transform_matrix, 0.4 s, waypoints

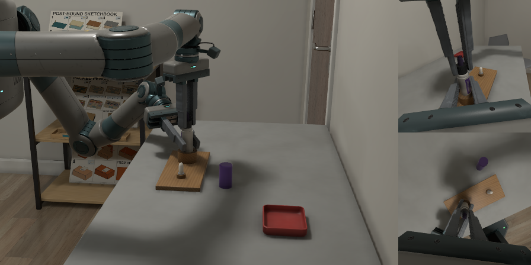R 597 5 905, 0 0 -100, -65 -76 0, 24. L 604 -6 844, 49 -80 -34, -86 -52 0, 30. Base. Camera 677 -1363 1312, -3 95 -31, 100 4 0
right matrix: 0.758 -0.653 -0.002 0.597 -0.653 -0.758 0.000 0.005 -0.001 0.002 -1.000 0.905; gripper: 0.024
left matrix: 0.173 -0.855 0.488 0.604 -0.295 -0.518 -0.803 -0.006 0.940 -0.005 -0.342 0.844; gripper: 0.030
base: 0.000 0.000 0.000

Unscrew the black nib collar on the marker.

right matrix: 0.956 0.294 -0.002 0.597 0.294 -0.956 -0.004 0.004 -0.003 0.003 -1.000 0.905; gripper: 0.000
left matrix: 0.179 -0.855 0.486 0.604 -0.295 -0.518 -0.803 -0.006 0.939 0.000 -0.345 0.842; gripper: 0.000
